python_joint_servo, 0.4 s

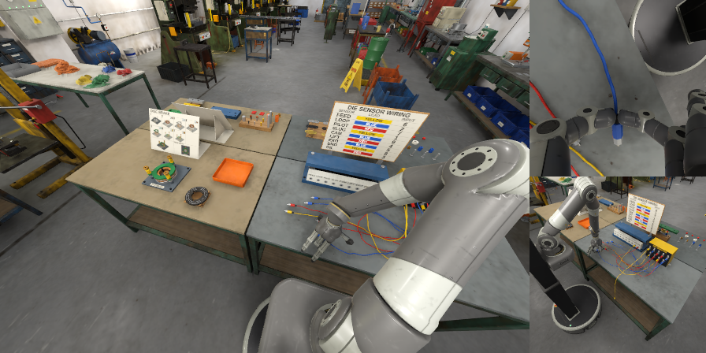R joints 32 43 35 133 -77 29 -91, 433 6 41, 1 0 -100, -83 55 -1, 2, tips 0 -15 157, 30 108 171, 0 10 159, -30 108 170. Torso joints 841. Base. Camera 15 179 889, 64 19 -74, 29 -96 0
arm.servo_j([0.562, 0.751, 0.615, 2.325, -1.348, 0.505, -1.586])
arm.gripper.move(0.002)
arm.move_thumb(0.000, -0.015, 0.157)
arm.move_index(0.030, 0.108, 0.171)
arm.move_middle(0.000, 0.010, 0.159)
arm.move_ring(-0.030, 0.108, 0.170)
torso.move(0.841)
base.move(0.000, 0.000, 0.000)

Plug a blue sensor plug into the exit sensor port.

arm.servo_j([0.622, 0.761, 0.629, 2.158, -1.208, 0.600, -1.626])
arm.gripper.move(0.000)
arm.move_thumb(0.000, -0.010, 0.155)
arm.move_index(0.030, 0.103, 0.173)
arm.move_middle(0.000, 0.004, 0.156)
arm.move_ring(-0.030, 0.101, 0.174)
